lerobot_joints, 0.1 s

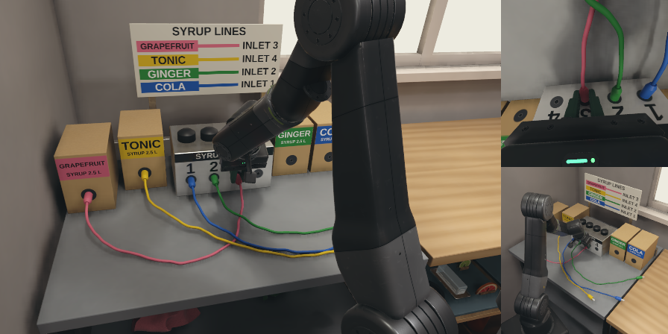R joints -35 31 100 -25 26 43, 553 221 58, 45 9 -89, -21 98 -1, 16. Torso joints 337. Camera -270 242 575, 86 -5 -51, -3 -100 5
{"j1.pos": -34.7, "j2.pos": 31.4, "j3.pos": 99.7, "j4.pos": -24.6, "j5.pos": 25.7, "j6.pos": 42.6, "grip.pos": 15, "t1.pos": 337.0}

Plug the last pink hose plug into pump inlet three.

{"j1.pos": -34.4, "j2.pos": 32.1, "j3.pos": 98.8, "j4.pos": -25.1, "j5.pos": 25.2, "j6.pos": 42.7, "grip.pos": 0, "t1.pos": 337.0}
